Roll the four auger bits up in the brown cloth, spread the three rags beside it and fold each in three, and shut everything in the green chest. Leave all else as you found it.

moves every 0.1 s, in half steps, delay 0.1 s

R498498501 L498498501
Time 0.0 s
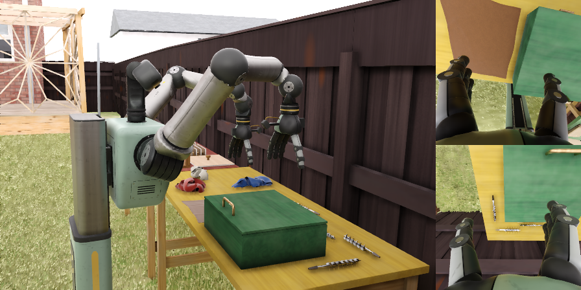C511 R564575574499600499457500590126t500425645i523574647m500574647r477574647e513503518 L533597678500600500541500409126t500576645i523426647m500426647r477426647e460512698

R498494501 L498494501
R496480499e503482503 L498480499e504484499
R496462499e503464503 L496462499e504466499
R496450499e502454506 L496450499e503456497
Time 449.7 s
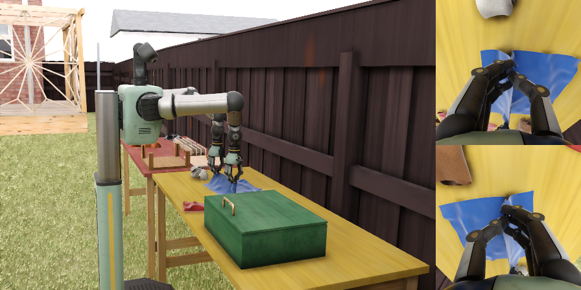C511 R527644762498600499409497458000t500491645i523498645m500508647r477497645e521539698 L506644810497600499591503542000t500509645i523501645m500492648r477502645e462541860

R536500518501500502500 L535498516
R538498517 L538498517500500500500
R538498517 L538500517
R538498517 L538500519
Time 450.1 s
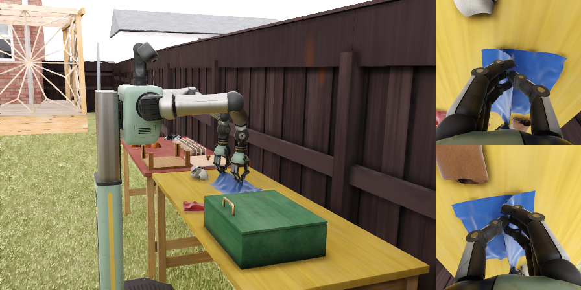C511 R536644766496600499409496458000t500491645i523498645m500508647r477497645e521539703 L514644813497600498591504542000t500509645i523501645m500492648r477502645e464541857

R536498518 L536498518500500500500e516496475
R536498518 L536498518
R536502518 L536502518
R536508518 L536510518500500500500
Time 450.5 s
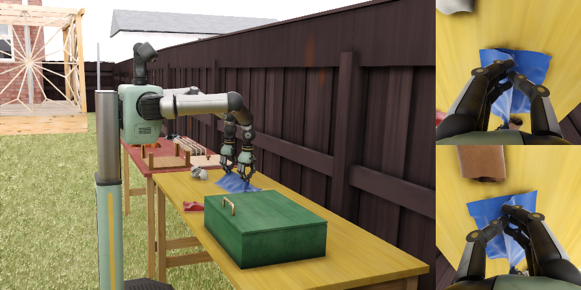C511 R544644770496600499409496458000t500491644i523498645m500508648r477497645e520540709 L523644817496600498591504542000t500509645i523501645m500492648r477502645e467540853

R536510518 L533512516
R533512516498498501500 L533512516
R531510515 L533510514
R528508513 L528508513500500500500
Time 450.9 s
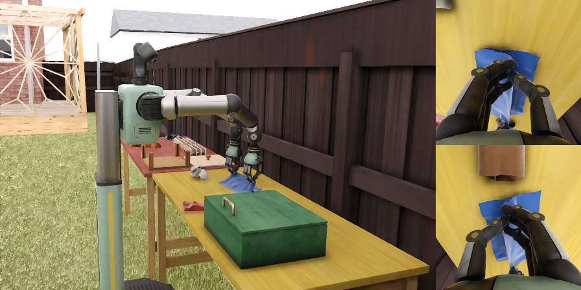C511 R552647774496600498410495457000t500491644i523498645m500508648r477497645e519543718 L531647821496600498591504542000t500509645i523501645m500492648r477502645e470543848

R526510512 L526508512
R523510510 L524508512
R523508510 L521508511
R519504509 L517506510500500500500
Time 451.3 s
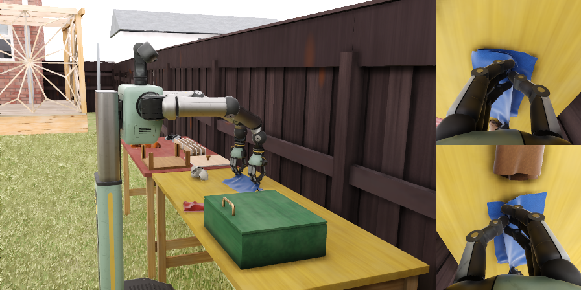C511 R558650777496600498410495457000t500491644i523498645m500508648r477497645e516547726 L536649824496600498591505542000t500509645i523501645m500492648r477502645e473546842

R507502504 L510502506
hold
R497498497
hold
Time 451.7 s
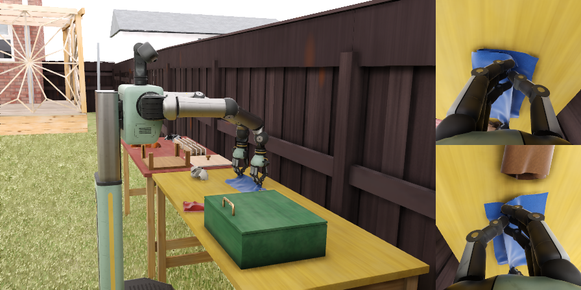C511 R560650777496600498410495457000t500491644i523498645m500508648r477497645e516548728 L538650824495600498591505542000t500509645i523501645m500492648r477502645e474547840

hold
hold
L496500499
R495498497
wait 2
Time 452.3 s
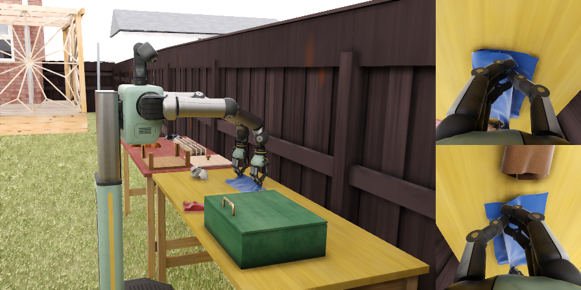C511 R560650777496600498410495457000t500491644i523498645m500508648r477497645e516548728 L538650824496600498591505542000t500509645i523501645m500492648r477502645e474547840

hold
R493484498 L496484499
R491470496 L496470499
R490464494 L496464499501500498500
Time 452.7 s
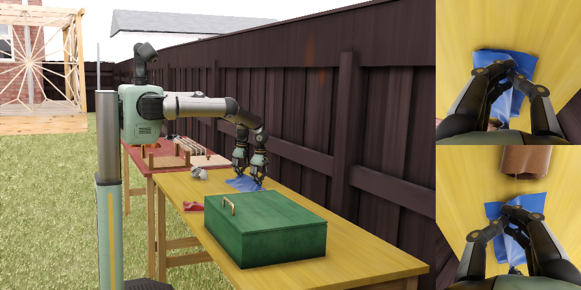C511 R559647777496600498410496457000t500491644i523498645m500508648r477497645e516545726 L538647825496600498591505542000t500509645i523501645m500492648r477502645e473545841

R490468494501502498500 L496464499
R495470495 L498468501501500498500
R497476497 L502474501
R505490503501500498500 L510490506501500498500
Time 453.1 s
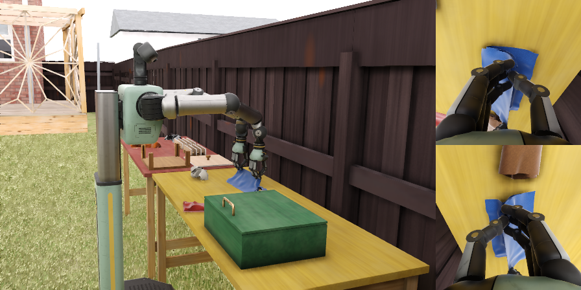C511 R559641777497600499409497458000t500491644i523498645m500508648r477497645e517541723 L538640825497600499591503542000t500509645i523501645m500492648r477502645e472541843

R510506506 L515508509
R514520507 L519522509499500498500
R519526508501500498500 L521526511501500498500
R519528508 L519528509
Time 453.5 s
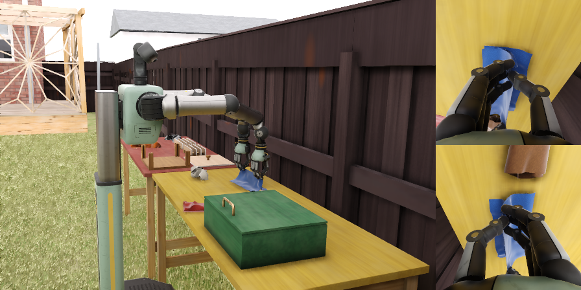C511 R562645779499600499409499458000t500491644i523498645m500508648r477497645e516545727 L543644827499600499591501542000t500509645i523501645m500492648r477502645e474544839

R516528506501500498500 L517530508501500496500
R512530507501500496500 L514530507
R510530506501500496500 L510532508501500498500
R509528502 L507526504501500498500
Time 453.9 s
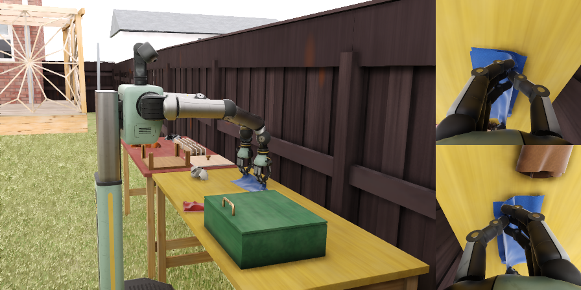C511 R566652780501600500409500458000t500491644i523498645m500508648r477497645e513551733 L547652829500600500591500542000t500509645i523501645m500492648r477502645e476551833

R504526501501500498500 L504524501501500496500
R499518498 L501518502503498495500
R496512499501500498500 L496512501
R495506497501500498500 L496504499
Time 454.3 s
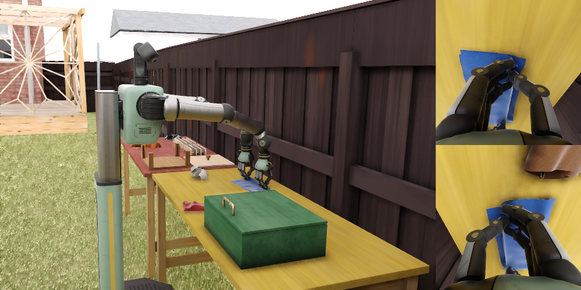C511 R567657781502600501409502458000t500491644i523498645m500508648r477497645e512555735 L548656829503600501591497542000t500509645i523501645m500492648r477502645e476554832

hold
L496500499
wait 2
R495498497
hold
